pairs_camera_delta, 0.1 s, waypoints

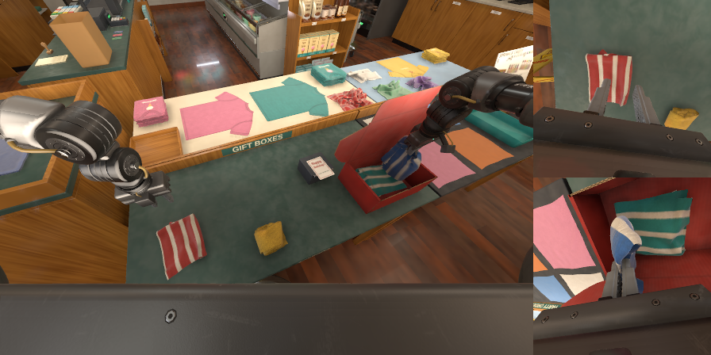R 571 -104 698, 22 43 88, -91 42 2, 4. L -318 70 541, -5 47 88, 94 -27 20, 36. Base. Head 0 54. Camera 1503, 0 -58 -81

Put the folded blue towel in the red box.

R: position x=-10 y=+11 z=+10 rotation rx=+0.0 ry=-0.3 rz=+0.1 grip=-3 | L: position x=+0 y=+0 z=+0 rotation rx=-0.1 ry=+0.3 rz=-0.4 | base forward=+0 left=+0 turn_left=+0.0 | head pan=-0.1 tilt=-0.1
